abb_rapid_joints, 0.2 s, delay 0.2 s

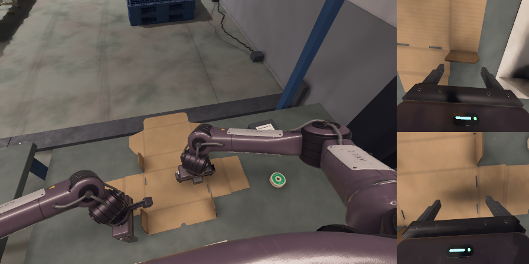R joints 54 27 -87 91 -68 -43 144, 436 -75 57, 20 -3 -98, 0 -100 3, 110. L joints 49 50 -90 111 -64 -33 52, 318 165 52, 0 -5 -100, -100 0 0, 90. Torso joints 842. Base. Head -13 53. Camera 128 -16 764, 58 -14 -80, -22 -97 0
T_ROB_R: MoveAbsJ [53.6,27.2,-86.9,90.8,-68.1,-42.8,144.0], vmax, fine, tool0;
T_ROB_R: g_MoveTo 110.0;
T_ROB_L: MoveAbsJ [49.4,50.0,-90.4,110.6,-63.9,-33.0,52.0], vmax, fine, tool0;
T_ROB_L: g_MoveTo 90.1;
Set_torso [841.6];
Set_base [0.0,0.0,0.0];
Set_head [-12.9,53.0];

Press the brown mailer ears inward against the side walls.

T_ROB_R: MoveAbsJ [52.9,21.2,-87.1,85.3,-67.7,-43.9,144.1], vmax, fine, tool0;
T_ROB_L: MoveAbsJ [49.1,47.3,-90.4,108.8,-64.2,-33.7,52.9], vmax, fine, tool0;
Set_base [0.0,-0.1,0.0];
